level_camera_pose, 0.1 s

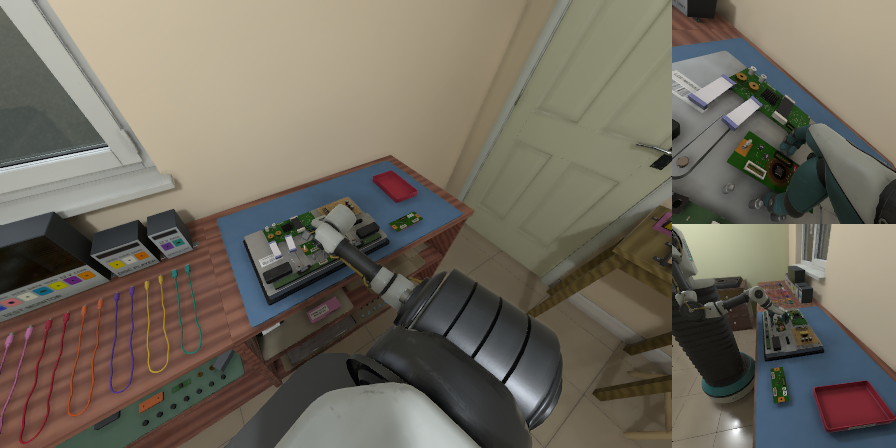R -53 645 532, -1 100 1, -51 -1 86, 64, tips 15 7 124, 24 87 126, 6 86 125, -10 40 66, -22 39 60. Base. Head -46 46. Camera 713, 0 72 69, 100 0 0
R487661383499600501449499586064t500500500i500500500m500500500r500500500l500500500 B500500500 E500500

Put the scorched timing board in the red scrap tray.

R487662383499600501449499586064
